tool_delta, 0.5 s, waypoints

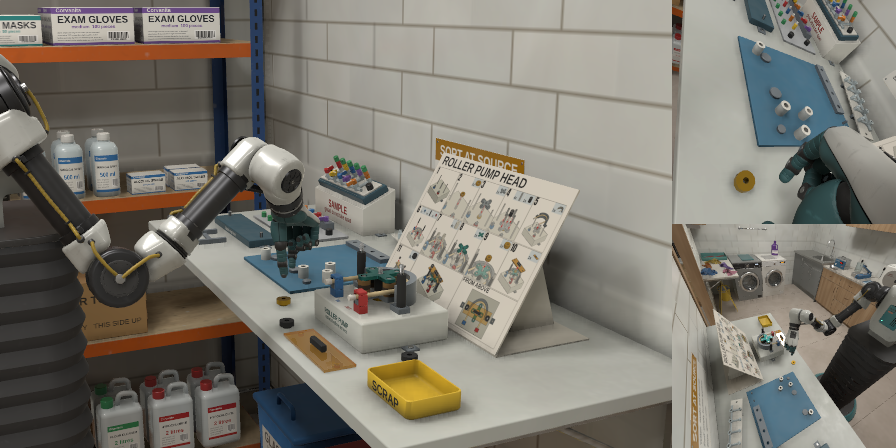R -89 465 1573, 0 100 0, 22 0 98, 25, tips 15 19 124, 15 74 126, 6 43 74, -10 41 65, -22 39 60. Base. Camera 554, 0 24 97, 100 0 0

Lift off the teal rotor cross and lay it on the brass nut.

R391444447500501512501t500500500i500500500m500500500r500500500l500500500 B500500500
